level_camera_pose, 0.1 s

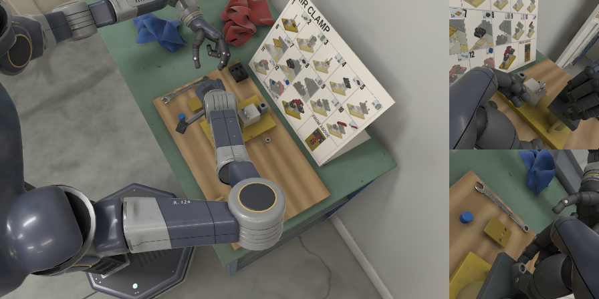R -51 931 502, 19 98 10, -47 0 88, 0, tips 15 36 124, 16 59 125, 7 44 73, -10 40 64, -21 39 58. L -63 911 633, -8 46 -88, -100 0 9, 51, tips 15 -14 124, 23 -79 125, 7 -80 126, -10 -40 65, -21 -39 59. Base. Camera 1049, -2 93 37, 100 2 0
R487733376519598510453500588000t500500500i500500500m500500500r500500500l500500500 L484728408492546412400500509051t500500500i500500500m500500500r500500500l500500500 B500500500

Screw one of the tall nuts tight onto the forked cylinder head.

R487733376520598506468500595000t501513495i503484495m500500497r500500497l500500499 L484728408492546412400500509050
